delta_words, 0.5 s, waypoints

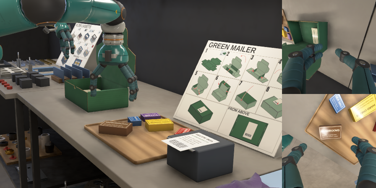R -80 259 1108, 0 100 0, 95 0 -30, 108, tips 0 -63 146, 12 62 147, -12 62 147. L -319 212 1684, 30 86 -40, -40 50 77, 30, tips 0 24 146, 12 -23 147, -12 -23 147. Base. Camera 385, 0 23 97, 100 -1 0

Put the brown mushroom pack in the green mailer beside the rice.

R right 6 down 71 away 3 tipaway 0 close 3t500501499i500500499m500499499 L right 0 open 1t500500500i500500500m500500500 B500500500
